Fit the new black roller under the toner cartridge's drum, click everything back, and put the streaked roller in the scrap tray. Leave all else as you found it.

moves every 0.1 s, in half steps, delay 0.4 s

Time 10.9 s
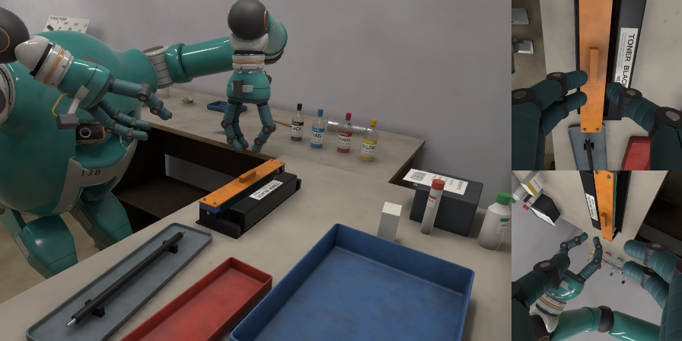C523 R459546405574556536434556549051t500465645i512534646m488534646e345511360 L500563431505600497584495447018t500518646i512483646m488483646e508521505

R500504482506506503500
R504508481509506505500
R506512483509506507500e512540481
R509516487509506509500e522546478
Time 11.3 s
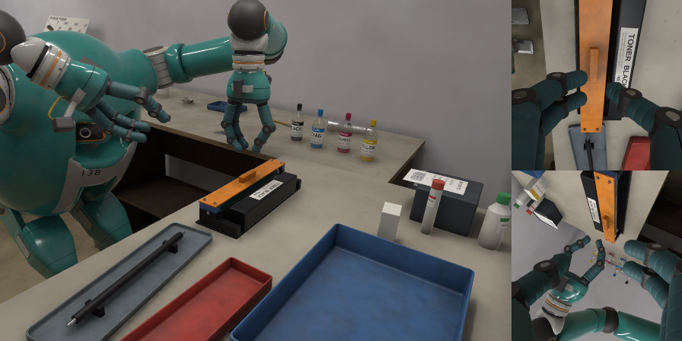C523 R459547403575556536434554552051t500465645i512534646m488534646e345514358 L500563431505600497584495447018t500518646i512483646m488483646e509521505

R514518495509504509500e530548477
R516522498507504511500e540548478
R521524506505502512500e550546479
R525526514503502514500e560536482
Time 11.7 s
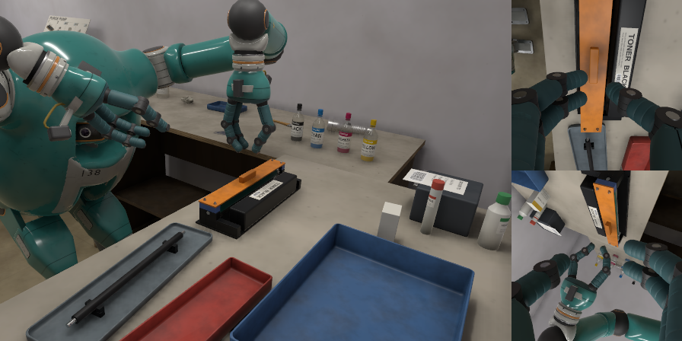C523 R460549399573558536434546559051t500465645i512534646m488534646e348525353 L500563432505600497584495447018t500518646i512483646m488483646e508521505

R528526523502500516500e571530485
R531526529498498516500e579528486
R531526533494498517500e586518493
R532522537489498515500e586504499
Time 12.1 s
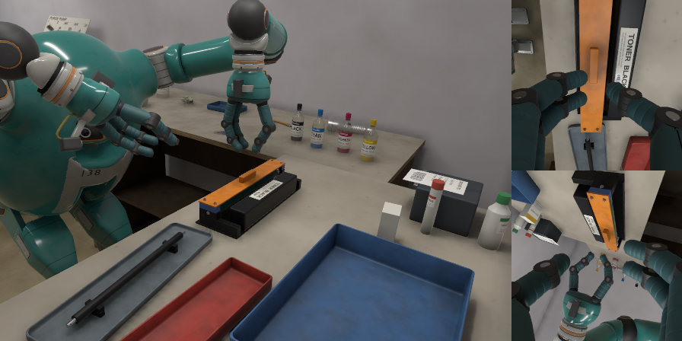C523 R464554400569562538432538562051t500465645i512534646m488534646e355533350 L500563431505600497584495447018t500518646i512483646m488483646e508521505

R532520539485500516500e589492505
R530518539481500514500e590488511
R528514537479500512500e586476517
R526512534477502510500e578470520
